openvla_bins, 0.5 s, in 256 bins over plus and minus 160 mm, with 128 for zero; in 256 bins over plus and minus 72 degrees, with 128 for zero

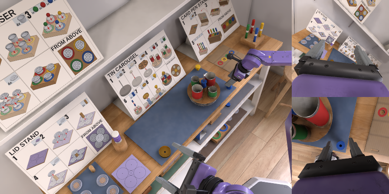R 445 -90 1391, -26 43 86, 42 -76 50, 53. L 66 185 730, -67 -30 68, 44 -90 5, 94. Camera 1173, -15 -60 -79

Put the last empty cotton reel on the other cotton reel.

129 133 134 128 128 128 143 128 128 128 128 128 128 255
